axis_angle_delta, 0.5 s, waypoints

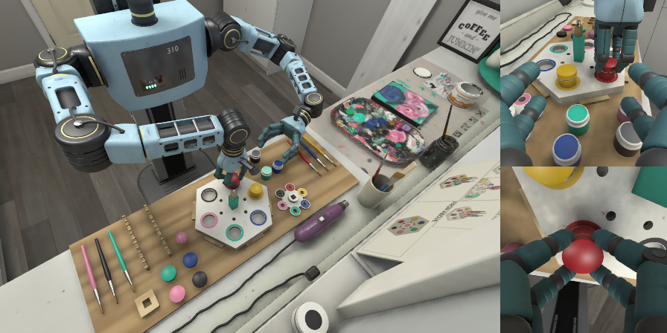R 434 44 66, 0 0 -100, 25 -97 0, 15, tips 19 -16 129, 19 15 130, -19 13 129, -19 -15 130. L 445 187 123, 26 -94 -20, -97 -26 -1, 78, tips 19 47 131, 19 -47 131, -19 -46 131, -19 47 131. Base. Camera 789 -194 720, -44 38 -81, 57 82 7

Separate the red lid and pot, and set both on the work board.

right position: 3.3 2.3 5.6; gripper: 0.0; thumb: -0.1 1.1 -0.4; index: 0.0 -2.1 -1.0; middle: 0.0 -1.8 -0.8; ring: 0.0 2.1 -1.0
left position: 1.0 -5.6 0.0; rotation: 0.45 0.69 0.56 0.5; gripper: 7.7; thumb: 0.0 0.0 0.0; index: 0.0 0.0 0.0; middle: 0.0 -0.1 0.0; ring: 0.0 0.1 0.0
base: 0.0 0.0 0.0
